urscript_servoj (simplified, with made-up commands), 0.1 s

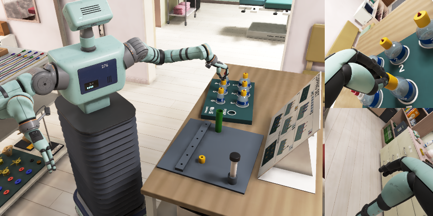R joints 14 87 9 127 100 -91 69, 425 -369 231, 0 1 -100, 100 0 0, 81, tips 13 -10 103, 18 89 104, 3 90 105. L joints -31 47 53 113 64 -91 68, 218 675 117, 5 8 -100, -46 -88 -9, 0, tips 14 -36 102, 20 -43 104, 5 -43 103. Torso joints 240. Base. Camera 1306 -507 925, -69 48 -53, 59 81 -3
right: servoj([0.2490, 1.5146, 0.1645, 2.2107, 1.7404, -1.5930, 1.1956])
right: rq_move(0)
right: set_thumb([0.013, -0.010, 0.103])
right: set_index([0.018, 0.089, 0.104])
right: set_middle([0.003, 0.090, 0.105])
left: servoj([-0.5406, 0.8272, 0.9170, 1.9674, 1.1230, -1.5903, 1.1938])
left: rq_move(255)
left: set_thumb([0.014, -0.036, 0.102])
left: set_index([0.020, -0.043, 0.104])
left: set_middle([0.005, -0.043, 0.103])
set_torso([0.240])
set_base([0.000, 0.000, 0.0000])

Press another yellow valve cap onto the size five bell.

right: servoj([0.2646, 1.5220, 0.1515, 2.2121, 1.7434, -1.5939, 1.2036])
left: servoj([-0.5352, 0.8237, 0.9055, 1.9519, 1.1110, -1.5793, 1.1831])
left: set_thumb([0.013, -0.038, 0.102])
left: set_index([0.019, -0.043, 0.104])
left: set_middle([0.005, -0.044, 0.103])
set_base([0.000, 0.000, -0.0004])
